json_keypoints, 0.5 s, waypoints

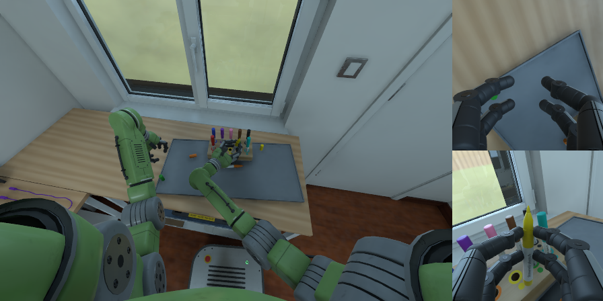R 586 -5 148, 83 -53 -16, -56 -81 -19, 9, tips 19 -11 146, 18 14 147, -18 13 146, -18 -12 146. L 518 360 143, 21 0 -98, 85 -50 19, 35, tips 19 25 146, 18 -26 146, -18 -26 147, -18 25 147. Base. Camera 107 7 737, 60 4 -80, 7 -100 0
{"right": {"points": [486.0, 58.8, 168.1, 593.8, 6.7, 151.3, 577.4, -17.1, 145.6], "thumb": [18.5, -11.4, 146.2], "index": [18.4, 14.1, 146.9], "middle": [-18.4, 13.0, 146.4], "ring": [-18.4, -12.4, 146.1]}, "left": {"points": [492.8, 360.4, 260.0, 541.4, 346.2, 147.8, 494.8, 373.6, 137.6], "thumb": [18.8, 25.4, 146.5], "index": [18.4, -25.7, 146.4], "middle": [-18.4, -25.7, 146.6], "ring": [-18.4, 25.1, 146.8]}, "base": [0.0, 0.0, 0.000]}

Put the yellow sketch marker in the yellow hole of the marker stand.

{"right": {"points": [507.6, 70.9, 144.5, 622.8, 35.8, 144.7, 615.2, 16.8, 144.9], "thumb": [18.5, 4.9, 138.1], "index": [18.4, -11.6, 134.4], "middle": [-18.4, -11.5, 134.0], "ring": [-18.4, 11.2, 134.1]}, "left": {"points": [493.1, 360.1, 259.9, 541.9, 346.0, 147.7, 495.2, 373.4, 137.5], "thumb": [18.9, 25.1, 146.6], "index": [18.4, -25.9, 146.4], "middle": [-18.4, -26.7, 147.0], "ring": [-18.4, 25.6, 146.7]}, "base": [0.3, 0.1, 0.000]}
